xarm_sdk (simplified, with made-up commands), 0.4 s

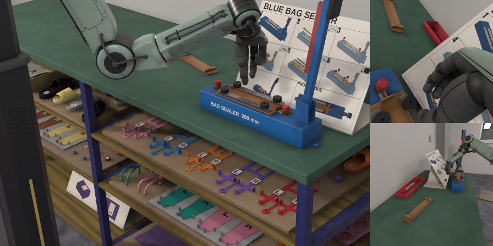R 533 -238 104, 0 0 -100, 87 50 1, 29, tips 20 32 148, 31 80 150, 9 80 150, -14 48 80. Base. Camera -673 -1318 795, 59 66 -46, 73 -68 -5
arm.set_servo_cartesian([533.1, -237.8, 104.1, 179.7, 0.0, 119.8])
arm.set_gripper_position(216)
arm.move_thumb(19.7, 31.8, 148.5)
arm.move_index(30.8, 80.0, 149.9)
arm.move_middle(8.5, 80.3, 149.6)
arm.move_ring(-13.6, 48.2, 79.7)
base.move(0.0, 0.0, 0.0)

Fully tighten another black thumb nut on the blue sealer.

arm.set_servo_cartesian([511.5, -221.0, 100.1, 180.0, 0.1, 136.0])
arm.move_thumb(20.3, 31.8, 148.4)
arm.move_index(30.3, 79.9, 149.9)
arm.move_middle(8.5, 80.2, 149.6)
arm.move_ring(-13.6, 48.2, 79.8)
